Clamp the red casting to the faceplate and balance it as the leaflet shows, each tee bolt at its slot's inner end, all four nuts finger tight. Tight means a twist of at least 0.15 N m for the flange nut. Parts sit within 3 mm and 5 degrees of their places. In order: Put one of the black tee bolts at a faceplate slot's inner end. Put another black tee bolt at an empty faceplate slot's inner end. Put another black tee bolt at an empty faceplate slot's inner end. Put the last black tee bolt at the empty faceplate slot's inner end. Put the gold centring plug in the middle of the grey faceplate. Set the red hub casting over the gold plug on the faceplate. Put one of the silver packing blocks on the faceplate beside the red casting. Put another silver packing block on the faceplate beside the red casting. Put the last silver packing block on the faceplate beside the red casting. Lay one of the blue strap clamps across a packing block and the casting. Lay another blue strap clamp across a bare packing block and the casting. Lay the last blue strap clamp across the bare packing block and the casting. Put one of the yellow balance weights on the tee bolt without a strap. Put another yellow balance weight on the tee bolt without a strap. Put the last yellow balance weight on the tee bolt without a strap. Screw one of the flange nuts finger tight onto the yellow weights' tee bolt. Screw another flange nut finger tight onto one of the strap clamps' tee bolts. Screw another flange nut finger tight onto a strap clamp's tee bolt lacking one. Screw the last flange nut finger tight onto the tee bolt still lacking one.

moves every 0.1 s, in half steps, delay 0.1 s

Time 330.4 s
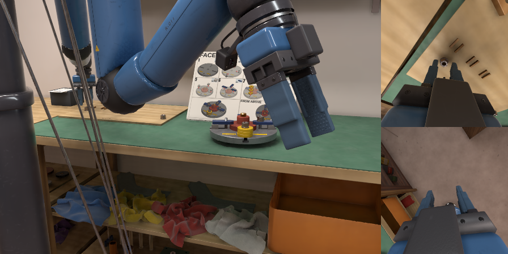C516 R534532350533589469432500427057e467525413 L381578634500600500598500522033e400510558

L500516500
hold
L500502500
L500500500500500500467
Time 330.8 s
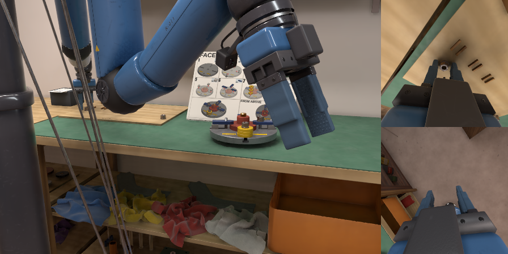C516 R534532350533589469432500427057e467525413 L380582634500600500597500523033e400510558

hold
hold
hold
hold
hold
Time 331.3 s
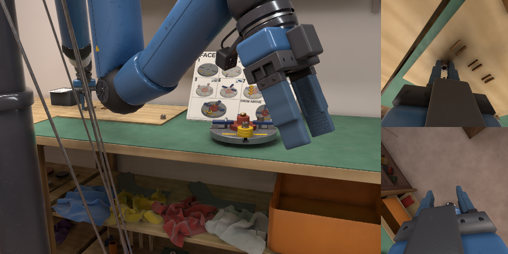C516 R534532350533589469432500427057e467525413 L381582634500600499597500523018e400510558

hold
hold
L503482497
L511466494
L535464481500494500500
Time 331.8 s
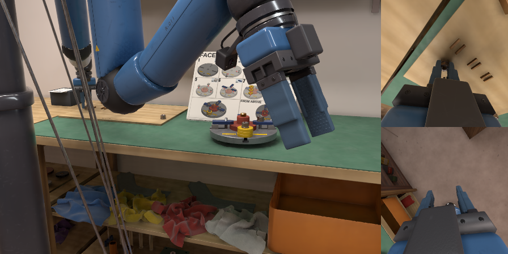C516 R534532350534589469432500427057e467525413 L382578634500600500597500523018e401511557

L558470466500488500500
L573478456500486500500
L583484452500484500500
L595488446499482498500
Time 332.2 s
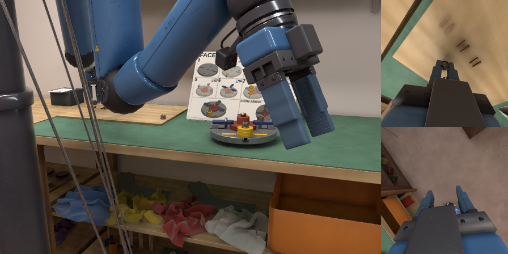C516 R534532350533589469432500427057e467525413 L397572625499600500594500533018e408518546

L606488440499480498500
L612486435497480499500
L616486434497478499500
L618488433500478500500
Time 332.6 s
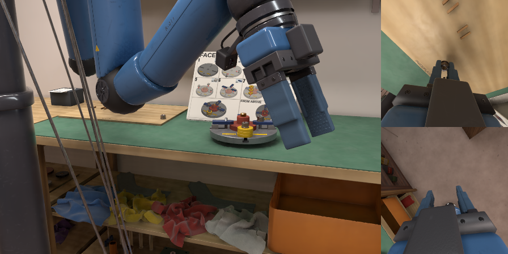C516 R534532350533589469432500427057e467525413 L421569611500600500588500548018e414522532

L617488431500478500500
L617488431499478498500
L618488433499478498500
L618488433499478498500
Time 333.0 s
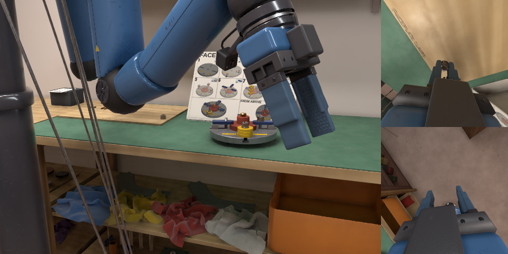C516 R534532350533589469432500427057e467525413 L447567596499600500579500562018e418524523

L618490433497478499500
L618492433497476499500
L619492435499476498500
L621492434499478498500
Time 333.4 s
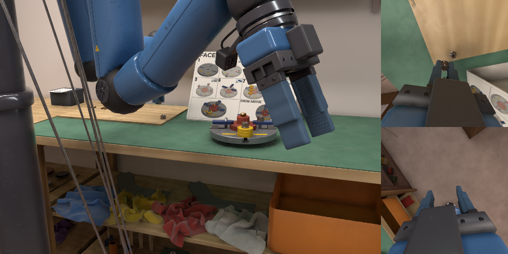C516 R534532350533589469432500427057e467525413 L473565581499600500567501574018e423524522

L620494432499478498500
L620494432499478498500
L620494432499478496500
L620494432499478498500
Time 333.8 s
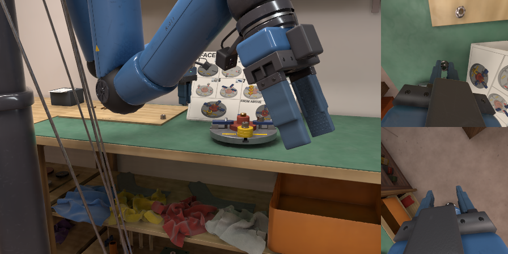C516 R534532350533589469432500427057e467525413 L499563566500600500553500585018e434522524

L620494432499478498500
L621496434499478498500
L619496435499478498500
L606496440499480498500
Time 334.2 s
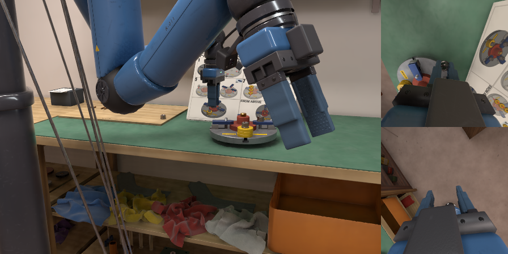C516 R534532350533589469432500427057e467525413 L525563551499600500538500592018e451515524

L590496450499484498500
L569496462499488498500
L550496473499490498500
L529498485499494498500
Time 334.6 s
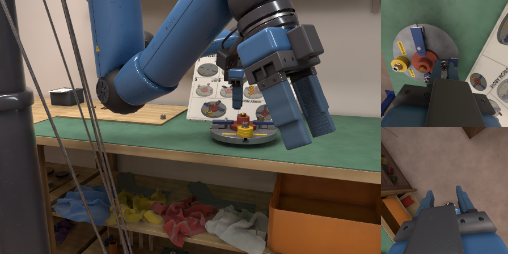C516 R534532350533589469432500427057e467525413 L540562543500600500529500596018e463509523

L512498493
hold
hold
L500504500
L500510500
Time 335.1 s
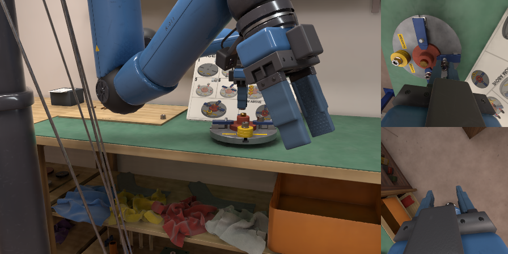C516 R534532350533589469432500427057e467525413 L542562542501600499528500596018e464508523

L500516500
L501518502
L501516502
L500512500
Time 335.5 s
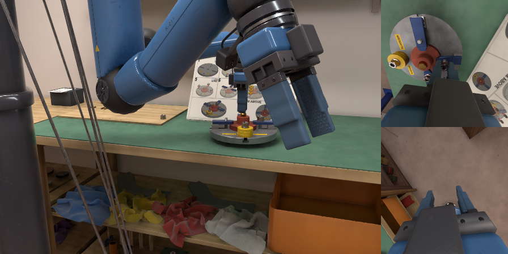C516 R534532350533589469432500427057e467525413 L542566542500600499528501596018e464508523

L500508500
L497508499
hold
L500502500
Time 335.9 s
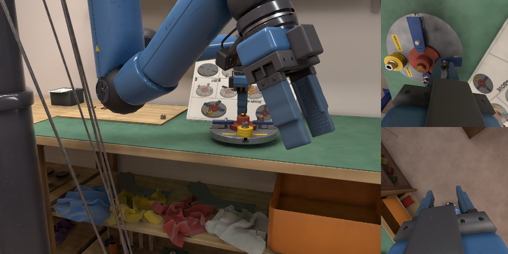C516 R534532350533589469432500427057e467525413 L542568542500600500528500596018e464508523

hold
hold
L500498500500546500500
L500498500500594500500
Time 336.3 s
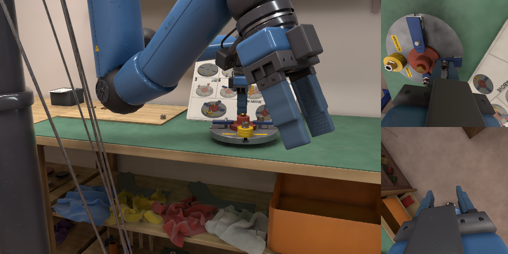C516 R534532350533589469432500427057e467525413 L542568542500600500541500591018e464508523

L499498498500610500500
L499498498500610500500
L499498498500610500500
L499498498500610500500
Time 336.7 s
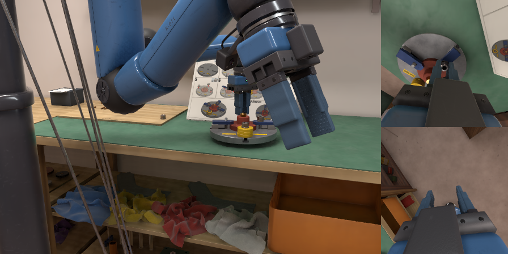C516 R534532350533589469432500427057e467525413 L542568542500600500596500529018e464508522

L499498498500610500500
L500498500500612500500
L500498500498612501500
L500498500498610501500
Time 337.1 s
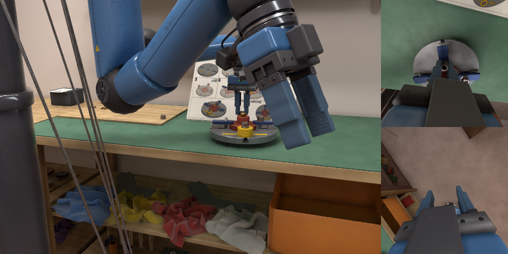C516 R534532350533589469432500427057e467525413 L542568542500600500585500448018e464508523

L499500498500610500500
L499500498500612500500
L499500498500612500500
L499498498500610500500
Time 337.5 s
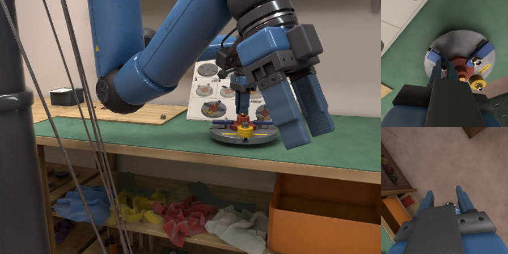C516 R534532350533589469432500427057e467525413 L542568542500600500517500401018e464508522

L499498498498610501500
L499500498498612501500
L499500498497612499500
L499498498499610498500
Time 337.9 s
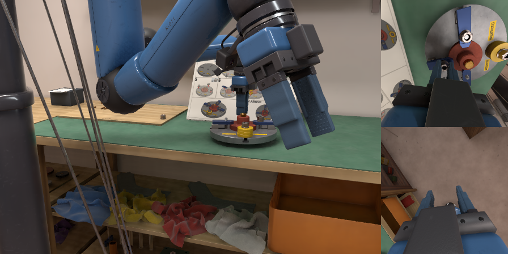C516 R534532350533589469432500427057e467525413 L542568542500600500437500422018e464508523

L499498498500612500500
L499498498500612500500
L499500498498612501500
L499500498498610501500
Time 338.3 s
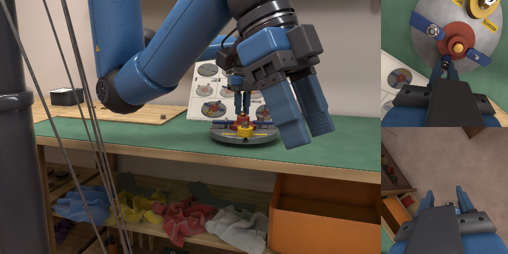C516 R534532350533589469432500427057e467525413 L542568542500600500400500497018e464508522

L499498498498610501500
L499498498500612500500
L499500498500612500500
L499500498498604501500
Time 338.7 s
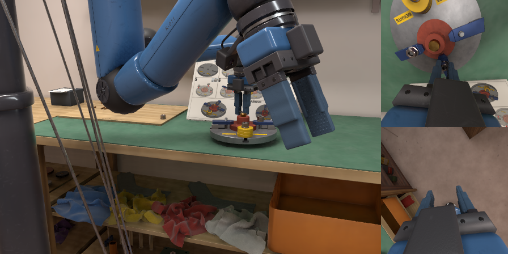C516 R534532350533589469432500427057e467525413 L542568542500600501432500573018e464508522

L499498498498564501500
hold
hold
hold
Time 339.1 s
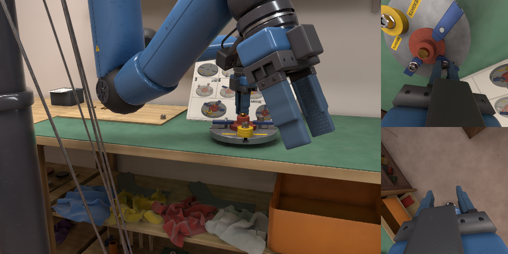C516 R534532350533589469432500427057e467525413 L542568542500600500455500589018e464508522

L499498498500500500514
L499498498500500500509
hold
hold
hold
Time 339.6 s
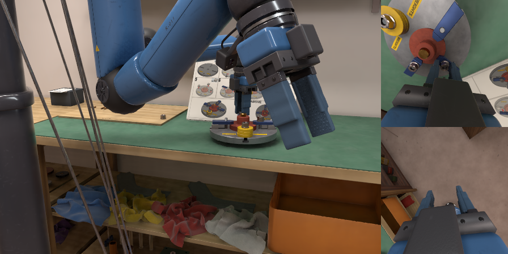C516 R534532350533589469432500427057e467525413 L542568542500600501455499589027e464508522

hold
L498500501498474501500
L498500501500428500500
L500500500500396500500
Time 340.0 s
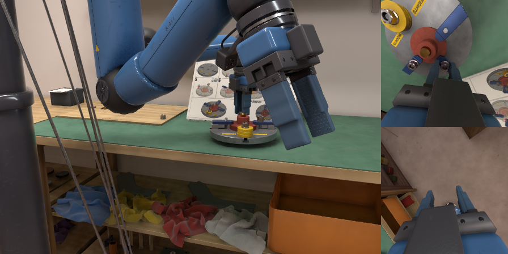C516 R534532350533589469432500427057e467525413 L542568542500600500433500575027e464508522

L500500500500388500500
L500500500500388500500
L500500500500386500500
L500500500500386500500
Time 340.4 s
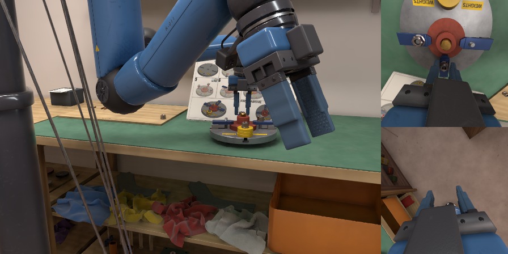C516 R534532350533589469432500427057e467525413 L542568542500600500400500498027e464508523

L500498500500386500500
L500498500500386500500
L500500500500386500500
L498500501500386500500
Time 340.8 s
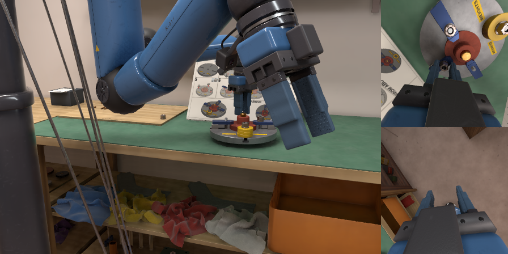C516 R534532350533589469432500427057e467525413 L542568542500600500438500422027e464508523

L498500501500386500500
L500500500500386500500
L500500500500386500500
L500498500500388500500
